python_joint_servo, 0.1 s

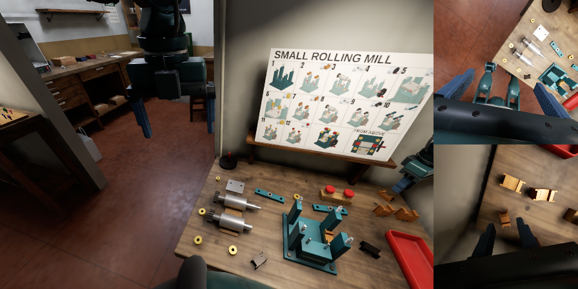R joints 94 72 -124 41 -65 71 134, 390 -697 81, 0 0 -100, -19 98 0, 40. L joints 144 14 -119 95 -38 80 -118, 391 30 378, 0 0 -100, 0 -100 0, 110. Torso joints 427. Base. Camera 115 -10 547, 78 -9 -61, -12 -99 0
right.servo_j([1.633, 1.250, -2.166, 0.717, -1.130, 1.243, 2.337])
right.gripper.move(0.040)
left.servo_j([2.514, 0.244, -2.077, 1.650, -0.667, 1.389, -2.068])
left.gripper.move(0.110)
torso.move(0.427)
base.move(0.000, 0.000, 0.000)

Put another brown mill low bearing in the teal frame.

right.servo_j([1.591, 1.238, -2.159, 0.703, -1.104, 1.215, 2.323])
